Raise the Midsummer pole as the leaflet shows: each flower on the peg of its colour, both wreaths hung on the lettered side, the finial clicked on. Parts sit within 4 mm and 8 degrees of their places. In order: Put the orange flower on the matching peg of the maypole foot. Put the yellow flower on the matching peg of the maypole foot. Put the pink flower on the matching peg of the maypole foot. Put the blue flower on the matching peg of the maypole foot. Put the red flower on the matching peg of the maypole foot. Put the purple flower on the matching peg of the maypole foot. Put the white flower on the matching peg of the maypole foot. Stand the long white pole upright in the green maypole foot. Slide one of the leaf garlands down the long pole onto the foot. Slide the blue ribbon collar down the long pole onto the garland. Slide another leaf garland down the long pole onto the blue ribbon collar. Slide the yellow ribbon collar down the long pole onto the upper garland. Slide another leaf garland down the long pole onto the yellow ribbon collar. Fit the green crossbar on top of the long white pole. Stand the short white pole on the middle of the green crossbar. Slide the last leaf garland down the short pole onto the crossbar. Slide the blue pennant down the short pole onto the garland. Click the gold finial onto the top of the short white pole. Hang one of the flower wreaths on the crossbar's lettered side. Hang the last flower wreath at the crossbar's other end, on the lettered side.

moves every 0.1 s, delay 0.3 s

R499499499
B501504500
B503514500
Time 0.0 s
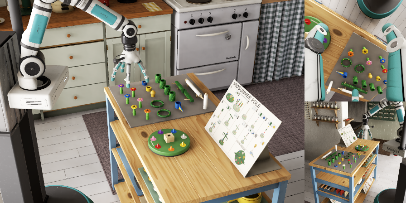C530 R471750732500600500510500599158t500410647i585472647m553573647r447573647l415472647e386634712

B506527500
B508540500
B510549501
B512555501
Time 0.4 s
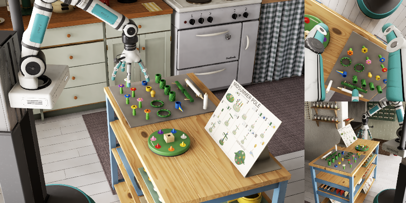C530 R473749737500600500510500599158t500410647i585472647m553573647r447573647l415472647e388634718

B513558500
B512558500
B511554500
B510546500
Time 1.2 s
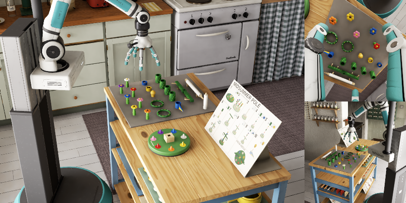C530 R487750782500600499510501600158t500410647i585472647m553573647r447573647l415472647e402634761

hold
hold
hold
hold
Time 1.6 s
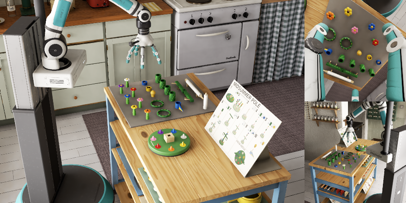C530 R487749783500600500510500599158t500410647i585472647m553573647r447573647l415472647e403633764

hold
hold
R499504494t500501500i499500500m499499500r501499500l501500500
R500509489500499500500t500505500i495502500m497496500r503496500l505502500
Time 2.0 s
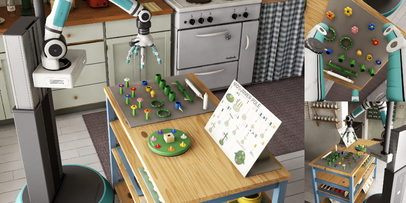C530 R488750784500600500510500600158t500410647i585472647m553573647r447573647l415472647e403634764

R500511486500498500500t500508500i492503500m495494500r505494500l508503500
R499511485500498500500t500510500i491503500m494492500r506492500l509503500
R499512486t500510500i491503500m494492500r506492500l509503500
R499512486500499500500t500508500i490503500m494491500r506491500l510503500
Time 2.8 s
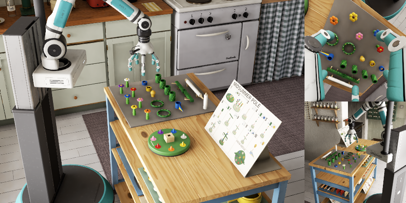C530 R488759775500600500506500600129t500426647i568478647m542558647r458558647l432478647e407635762

R500511486500498500500t500508500i490503500m493491500r507491500l510503500
R500511486t500508500i489504500m493491500r507491500l511504500
R499511486500499500500t500508500i489504500m493491500r507491500l511504500
R500511486500498500500t500508500i489504500m493491500r507491500l511504500
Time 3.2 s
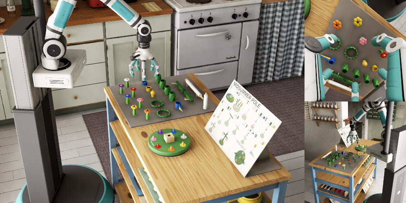C530 R488764769500600500504500600106t500435647i557481647m535547647r465547647l443481647e410636761

R500511486t500508500i489504500m493490500r507490500l511504500
R499512486500499500500t500509500i489504500m493490500r507490500l511504500
R499512486500498499500t500510500i489503500m497495500r503495500l511503500
R500511486t500511500i494502500m497495500r503495500l506502500
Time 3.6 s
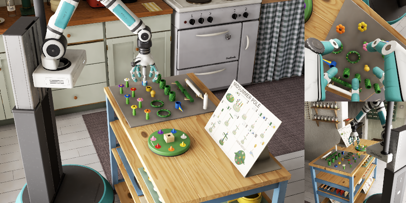C530 R488770763500600500501500600081t500445647i544486647m527537647r473537647l456486647e414638759

R500511486500499500500t500511500i496501500m497497500r503497500l504501500
R499511486500498500500t500508500
R499511486t500508498i487504496m492489496r508489496l513504496
R500511486500499500500t500502500i499500500m500499500r500499500l501500500
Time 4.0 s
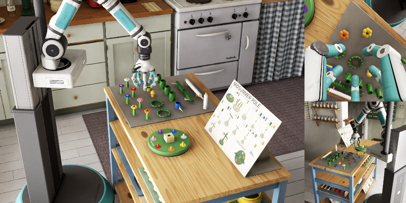C530 R489775757500600500499500600062t500458647i535489647m522530647r478530647l465489647e417640757

R500511486500498500500t500501500i500500499m501500500r499500500l500500499
R500512486t500501500i505498501m503504501r497504501l495498501
R500512486499499499500t500502500
R499511486499498500500
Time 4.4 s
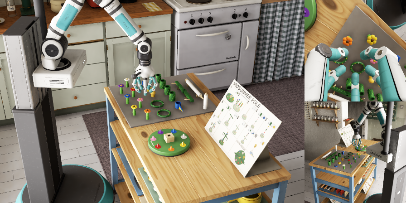C530 R489781751500600501496499600051t500463647i530490646m519526646r481526646l470490646e421642755

R499511487500498500500
R500511487
R500513488500499500500
R500513490
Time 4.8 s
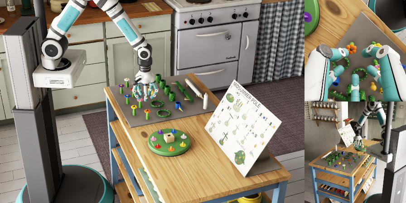C530 R489786745500600500494500600053t500465647i532489646m520528646r480528646l467489646e425644752

R499514493
R499514496
R499514498
R499512499
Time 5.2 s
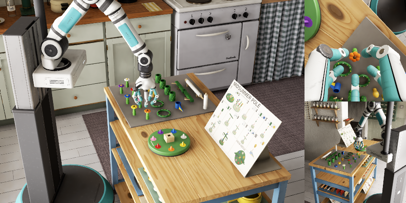C530 R489792741500600500493500600053t500465647i533489646m520528646r480528646l467489646e429648750

R499507499
R499502499500499499500
hold
hold
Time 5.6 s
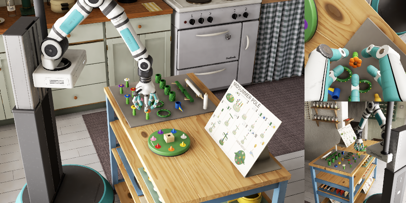C530 R489798741500600500493500600053t500465647i533489646m520528646r480528646l467489646e433651749

hold
hold
R499498499
hold
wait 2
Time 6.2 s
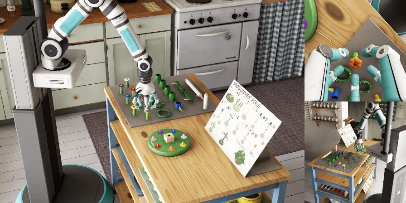C530 R489798741500600500492500600053t500465647i533489646m520528646r480528646l467489646e432650749

R502506506t500503500i498501500m498498500r502498500l502501500
R505514512t500507500i494502500m496495500r504495500l506502500
R504519510t500510500i491503500m494492500r506492500l509503500
R502518504500501500500t500503499i496501499m498497499r502497499l504501499
R500510500t500514494i482506491m488484491r512484491l519506491
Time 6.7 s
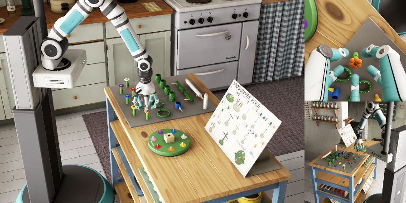C530 R490800742500600500492500600051t500467647i532489646m520527646r480527646l468489646e435653750

R499502499t500502500i499501500m499499500r501499500l501501500
Rt500501501i503499502m501502502r500499502l497499502
Rt500505498i491503496m495492496r505492496l509504496
Rt500518489i474509483m484477483r516478483l526509483
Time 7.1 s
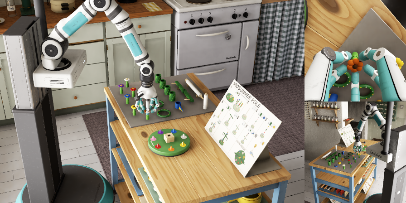C530 R491806744500600500493500600029t500477644i522492644m513518644r487518644l478492644e438656750

Rt500527483i464512474m478469473r522470473l536512474
Rt500524486i468511478m481473478r519473478l532510478
R499498500t500522486i470511479r518474478l530510479
R499489500t500521487i471511480m482474479r518474479l529510480
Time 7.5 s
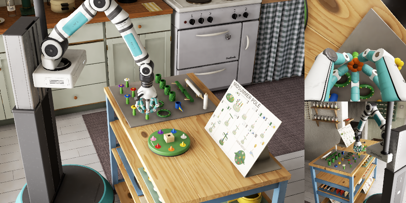C530 R491806744500600500493500600027t500478644i521493644m513518644r488517644l479493644e438656750

R500478498t500520488i472510481m483475481r517475481l528510481
R502467492i473510482m483476481r516476481l527510482
R505461484t500519489m484476482r516476482
R511469470i474510483r516477482l526509483
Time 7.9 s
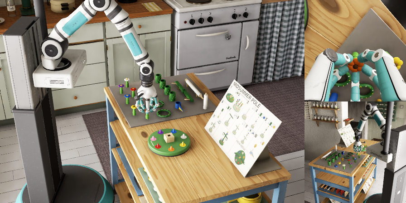C530 R491803744500600500493500600027t500479644i521493644m512518644r488517644l480493644e436653750

R516483458m484477483r516477483
R519492452
R519495452t500518490i475509484m485477483r515477483l525509484
R519495452
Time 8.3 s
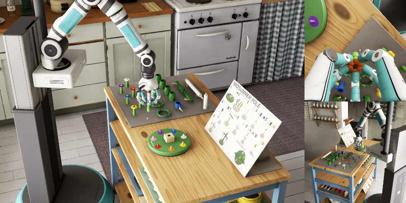C530 R495789735500600500493500600027t500479644i521493644m512518644r488518644l480493644e430649746

R519495451
R519495451l524509484
R519496452t500517490i476509485m486478484r515478484
R519496452r514478484l524509485
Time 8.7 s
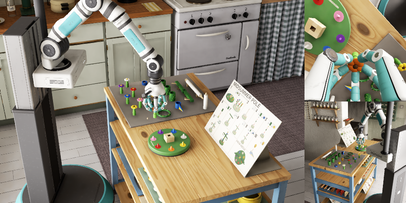C530 R503787713500600500493500600027t500479644i521493644m512518644r487517645l480493644e434655736

R518495452
R518495452
R519498453
R516510460
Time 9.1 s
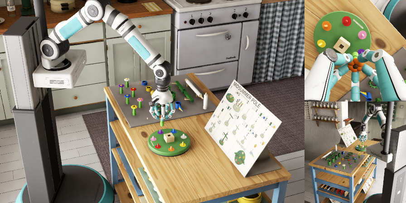C530 R511785691500600500493500600027t500479644i521493644m512518644r487517645l480493644e438663726

R512521469
R506524483
R501519495
R499510501
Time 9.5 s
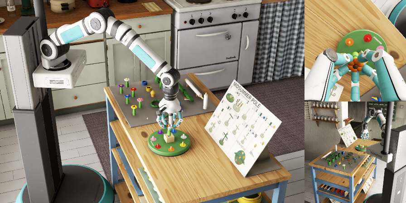C530 R518788672499600500493500600027t500479644i521493644m512518644r487517645l479493644e442677716

hold
hold
hold
hold
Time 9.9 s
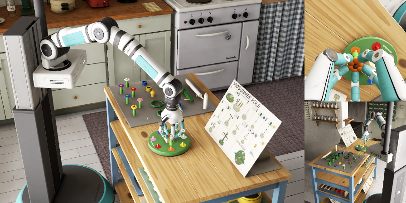C530 R519795669500600500493500600027t500479644i521493644m512518644r487517645l479493644e444681715

hold
R500499502t500517491i477510485r514479485l523510485
hold
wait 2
R498501500t500516491i477510486m487478485r513479485
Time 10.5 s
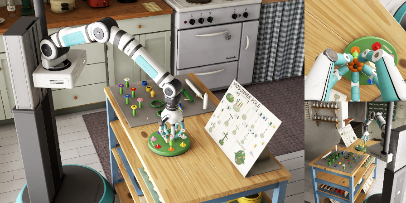C530 R519795669500600500493500600027t500479645i521493644m512518644r487518645l479493644e444681715

R498504499
R498507499i478509486m487479486r513480486l522509486
R498510500
R499512501
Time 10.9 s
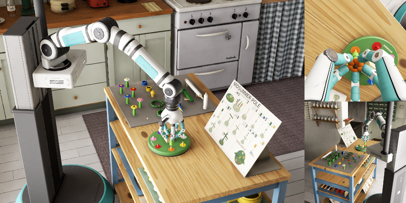C530 R519796669500600500493500600027t500479645i521493644m513518644r487518645l479493644e444682715

R499511501t500515492r512480487
R499506500
hold
hold
